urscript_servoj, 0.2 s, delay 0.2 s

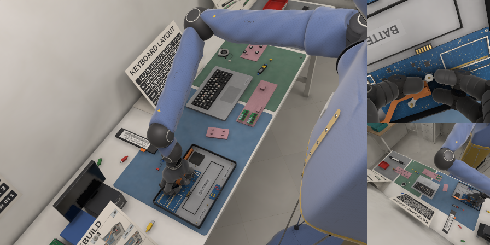R joints 81 17 -112 104 -69 -18 123, 629 25 24, 6 -1 -100, 59 81 2, 13, tips 0 -19 159, 15 17 160, -15 16 160. Torso joints 819. Base. Camera 207 581 1239, 33 -55 -77, -92 -35 -14
servoj([1.4140, 0.2950, -1.9497, 1.8209, -1.2035, -0.3113, 2.1397])
rq_move(233)
set_thumb([0.000, -0.019, 0.159])
set_index([0.015, 0.017, 0.160])
set_middle([-0.015, 0.016, 0.160])
set_torso([0.819])
set_base([0.000, 0.000, 0.0000])

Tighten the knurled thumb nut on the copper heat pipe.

servoj([1.4483, 0.2969, -1.9972, 1.8296, -1.1204, -0.2844, 1.4375])
rq_move(234)
set_thumb([0.000, -0.018, 0.159])
